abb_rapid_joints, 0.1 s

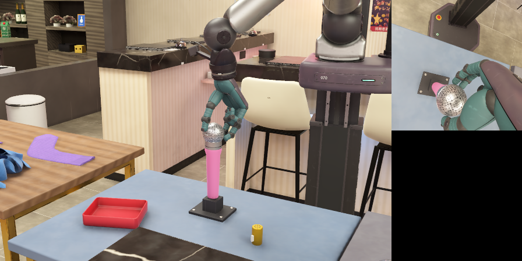R joints 1 52 -43 95 39 59 151, 457 -257 220, 40 -24 -88, -77 44 -47, 58, tips 15 10 124, 24 83 126, 6 83 126, -10 40 66, -22 39 59. Torso joints 827. Base. Camera 1532 87 548, -90 -33 -28, -34 94 0
MoveAbsJ [0.6,52.5,-43.5,94.9,38.6,58.9,151.3], vmax, fine, tool0;
g_MoveTo 57.8;
Set_thumb [15.0,10.3,124.4];
Set_index [23.5,82.9,125.7];
Set_middle [6.1,83.1,125.6];
Set_ring [-9.8,40.4,65.7];
Set_little [-21.7,39.1,59.3];
Set_torso [827.2];
Set_base [0.0,0.0,0.0];

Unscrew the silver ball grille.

MoveAbsJ [-0.2,54.1,-45.8,93.7,44.7,61.7,169.2], vmax, fine, tool0;
Set_thumb [14.6,9.7,124.4];
Set_index [23.5,82.8,125.7];
Set_middle [6.0,82.9,125.5];
Set_ring [-9.8,40.5,65.9];
Set_little [-21.5,39.1,59.3];
Set_base [0.0,0.1,0.0];
